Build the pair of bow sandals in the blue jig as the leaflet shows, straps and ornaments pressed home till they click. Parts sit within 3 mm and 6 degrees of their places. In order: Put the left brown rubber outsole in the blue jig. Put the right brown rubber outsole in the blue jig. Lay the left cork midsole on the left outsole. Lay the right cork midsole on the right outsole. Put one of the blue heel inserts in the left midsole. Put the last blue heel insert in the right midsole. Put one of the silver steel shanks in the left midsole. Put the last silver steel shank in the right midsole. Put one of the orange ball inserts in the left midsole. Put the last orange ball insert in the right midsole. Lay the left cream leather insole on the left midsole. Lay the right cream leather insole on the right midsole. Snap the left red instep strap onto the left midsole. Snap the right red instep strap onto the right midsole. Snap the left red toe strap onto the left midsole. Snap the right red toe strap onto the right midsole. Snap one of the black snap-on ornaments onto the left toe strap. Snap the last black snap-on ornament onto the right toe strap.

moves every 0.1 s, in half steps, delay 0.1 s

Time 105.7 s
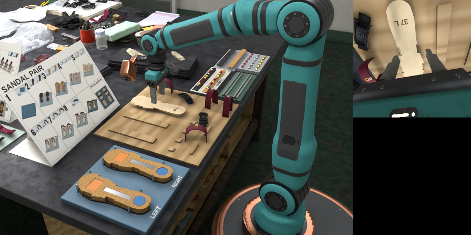C534 R477691566500600499456499410064

R504516509
hold
hold
R500498498
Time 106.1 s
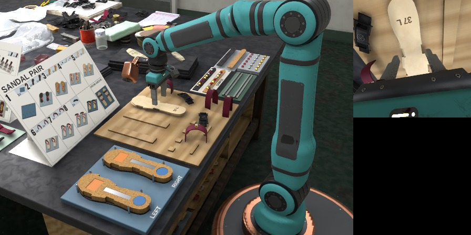C534 R478694568500600500455500411064

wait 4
R501498496
hold
hold
hold
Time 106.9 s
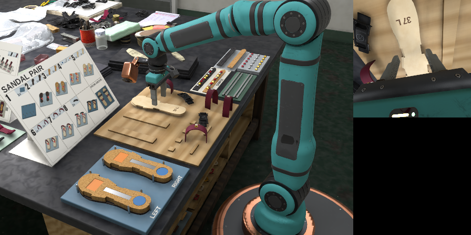C534 R477694567500600500455500411064

R502508500502502501500
R502518500
R501526498
R501526498
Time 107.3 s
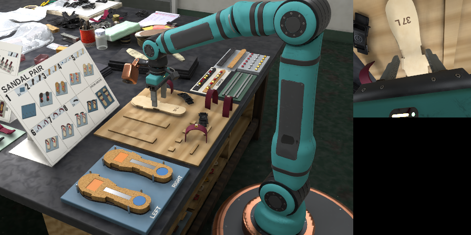C534 R477697567500600501454501411064

R501520498
R502512500
R502506500
R502502500500500500494
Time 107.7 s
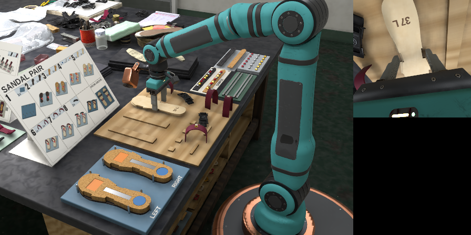C534 R478700567500600501454501411064

hold
R501498498500500500494
hold
R501498498500500500494
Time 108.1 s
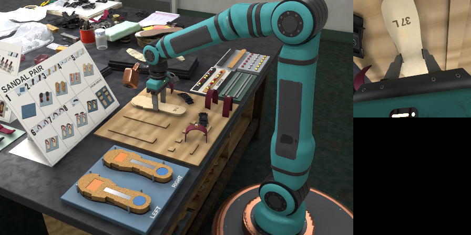C534 R478700567500600501454500411052

hold
R500498500500500500494
hold
R500496500
R501484498
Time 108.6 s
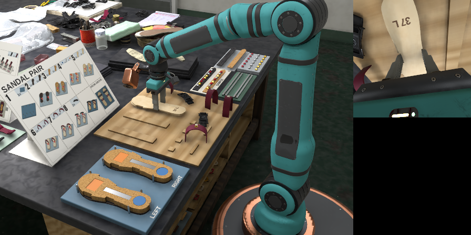C534 R478700567500600501454500411047

R501470496
R496454476
R490446451
R482446412
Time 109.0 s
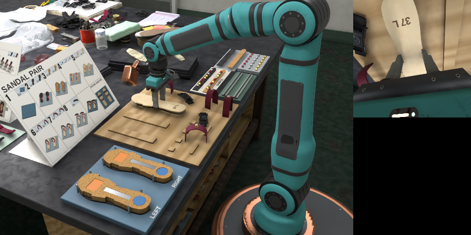C534 R477695565500600501454500411047

R475454383
R470464365
R469474359
R468478357
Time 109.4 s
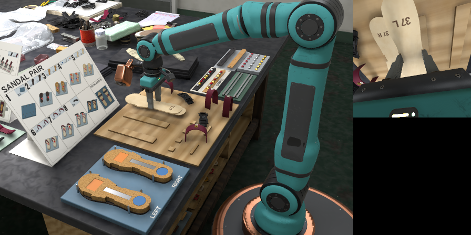C534 R472687544500600501454501411047

R468482357
R468484357
R468490356
R468492356
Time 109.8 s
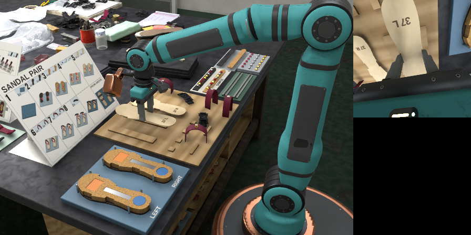C534 R466684519500600502454502411047

R470494355
R470496355
R468498356
R468502356
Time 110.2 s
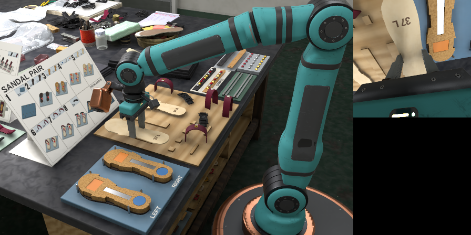C534 R460683493500600502454502411047

R468504356
R468508357
R469510359
R471516367
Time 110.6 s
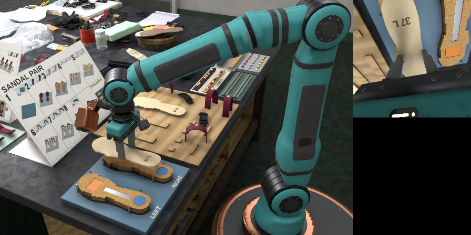C534 R454684467500600502454502411047

R474518381
R481522408
R485522434
R492522461
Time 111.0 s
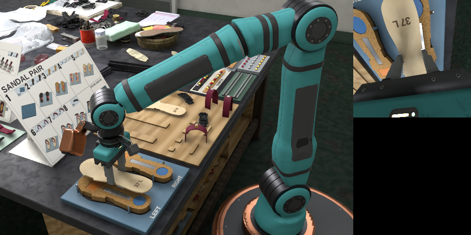C534 R449688447500600501454501411047

R497518480
R500510492
hold
hold
